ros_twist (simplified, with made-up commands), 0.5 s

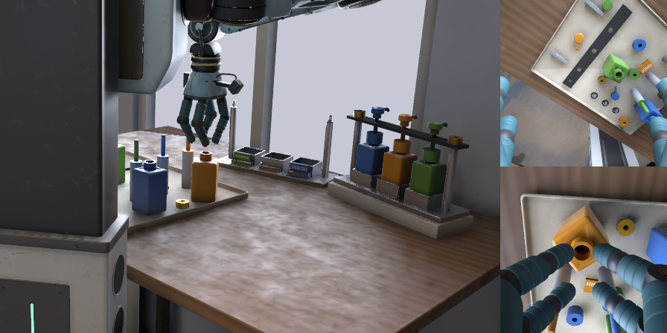R 352 -153 139, 1 -1 -100, -84 54 -1, 14, tips 19 -15 131, 19 15 132, -19 15 131, -19 -15 131. L 472 145 363, 0 0 -100, 0 -100 0, 112, tips 19 66 131, 19 -66 131, -19 -66 131, -19 66 131. Base. Camera -1013 -354 478, 96 7 -28, 9 -99 6

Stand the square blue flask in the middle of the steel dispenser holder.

right_twist: {linear: {x: -0.139, y: 0.130, z: -0.006}, angular: {x: -0.01, y: 0.01, z: -0.06}}
right_gripper: {position: 0.014}
right_thumb: {thumb_x: 0.000, thumb_y: 0.000, thumb_z: 0.000}
right_index: {index_x: 0.000, index_y: 0.000, index_z: 0.000}
right_middle: {middle_x: 0.000, middle_y: 0.000, middle_z: 0.000}
right_ring: {ring_x: 0.000, ring_y: 0.000, ring_z: 0.000}
left_twist: {linear: {x: 0.000, y: 0.002, z: 0.000}, angular: {x: 0.00, y: 0.00, z: 0.00}}
left_gripper: {position: 0.112}
left_thumb: {thumb_x: 0.000, thumb_y: 0.000, thumb_z: 0.000}
left_index: {index_x: 0.000, index_y: 0.000, index_z: 0.000}
left_middle: {middle_x: 0.000, middle_y: 0.000, middle_z: 0.000}
left_ring: {ring_x: 0.000, ring_y: 0.000, ring_z: 0.000}
cmd_vel: {linear: {x: 0.000, y: 0.000}, angular: {z: 0.000}}
